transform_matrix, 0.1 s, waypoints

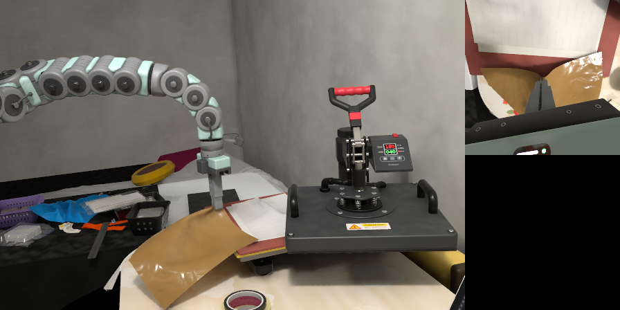R 710 17 928, 0 0 -100, 33 -95 0, 2. Base. Camera 527 -1259 1382, 18 95 -24, 98 -20 -8
matrix: 0.945 0.327 -0.002 0.710 0.327 -0.945 0.001 0.017 -0.001 -0.002 -1.000 0.928; gripper: 0.002
base: 0.000 0.000 0.000

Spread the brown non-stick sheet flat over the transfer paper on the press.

matrix: 0.946 0.323 -0.002 0.729 0.323 -0.946 0.000 0.017 -0.002 -0.001 -1.000 0.919; gripper: 0.000
